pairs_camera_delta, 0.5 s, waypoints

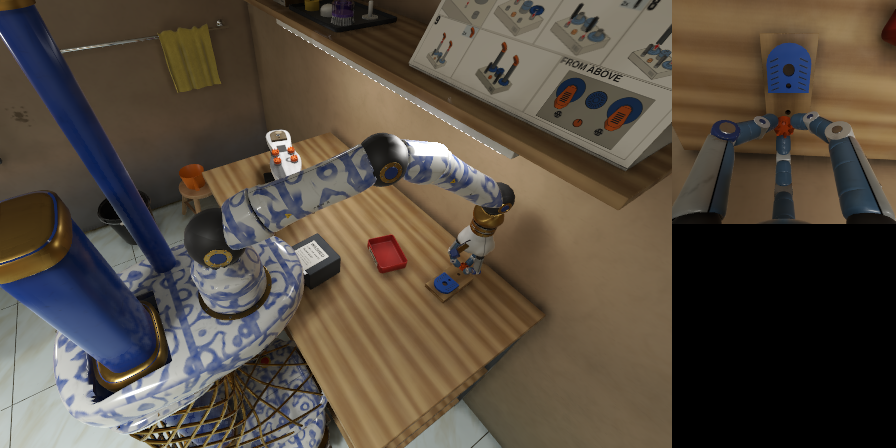R 365 118 916, -1 70 71, -10 -71 70, 18, tips 0 -16 146, 14 9 146, -15 8 146. Base. Camera 807, 1 -70 -72

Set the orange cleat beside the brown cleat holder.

position x=+1 y=+8 z=+16 rotation rx=+0.0 ry=+0.0 rz=-0.1 grip=-15 thumb thumb_x=+0 thumb_y=+11 thumb_z=-5 index index_x=-16 index_y=-9 index_z=-9 middle middle_x=+17 middle_y=-7 middle_z=-9 | base forward=+0 left=+0 turn_left=+0.0
